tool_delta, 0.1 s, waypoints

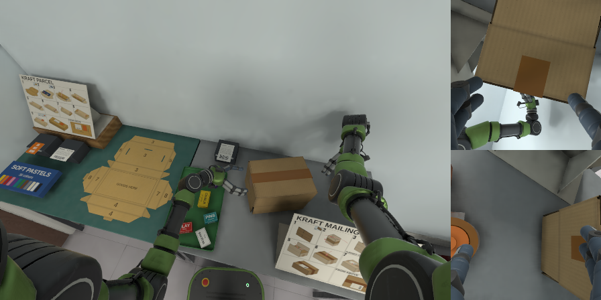R 505 770 441, -25 85 -46, -89 -39 -22, 126, tips 0 -75 145, 12 74 147, -12 74 146. L 71 767 397, 93 36 -1, -6 16 99, 105, tips 0 62 146, 12 -60 147, -12 -60 147. Base. Camera 961, 0 81 59, 100 0 0

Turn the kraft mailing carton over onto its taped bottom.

R479476553500499500500t500500500i500500500m500500500 L556510522500500500501t500500500i500500500m500500500 B500500500
